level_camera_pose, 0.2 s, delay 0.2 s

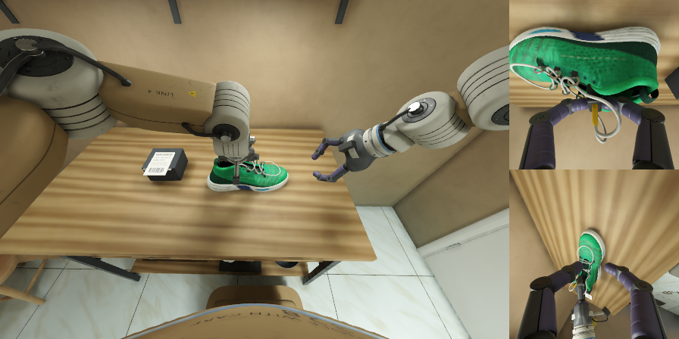R 171 338 320, -42 82 39, -1 43 -91, 31, tips 0 -25 146, 0 23 147. L -49 404 405, -2 82 58, -100 0 -3, 13, tips 0 16 129, 0 -14 131. Base. Head 0 48. Camera 521, 0 75 67, 100 0 0
R543585330458582539499543409031t500500500i500500500 L488601351498582558400500497013t500500500i500500500 B500500500 E500500

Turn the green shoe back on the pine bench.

R543585330458582539499542409032t500500501 L488601351498582558400500497024t500507500i500492500 E500499
